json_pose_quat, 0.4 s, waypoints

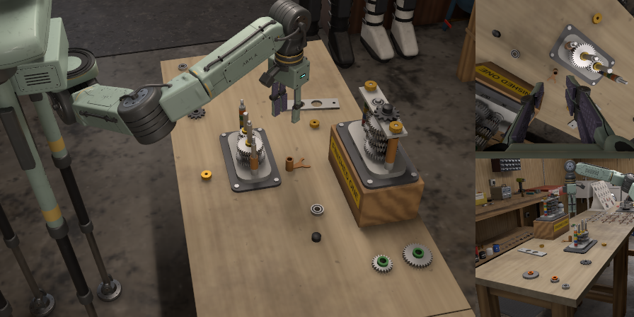R 727 -180 205, 0 0 -100, -54 84 0, 40. Base. Camera 438 -1233 1054, 11 73 -68, 98 -19 -4
{"arm": {"position": [0.727, -0.180, 0.205], "rotation": [0.001, 0.282, -0.959, 0.000], "gripper": 0.040}, "base": [0.000, 0.000, 0.000]}

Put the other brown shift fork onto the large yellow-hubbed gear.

{"arm": {"position": [0.730, -0.177, 0.182], "rotation": [-0.001, 0.492, -0.871, 0.001]}}
